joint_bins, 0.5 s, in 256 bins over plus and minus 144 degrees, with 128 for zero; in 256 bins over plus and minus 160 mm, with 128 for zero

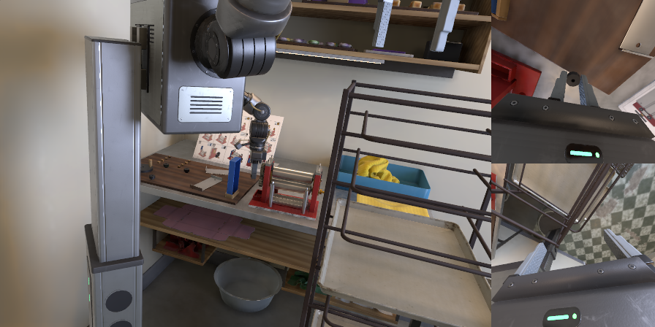R joints 8 139 21 125 -76 55 139, 300 -414 1451, 0 0 -100, 0 -100 0, 110. L joints 65 42 -99 63 -58 -5 85, 531 432 872, 1 0 -100, 44 90 0, 24. Torso joints 929. Base. Camera -226 -862 1423, 46 83 -32, 89 -45 10

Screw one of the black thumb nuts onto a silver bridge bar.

128 128 128 128 128 128 128 255 135 123 132 133 118 126 148 0 128 128 128 128
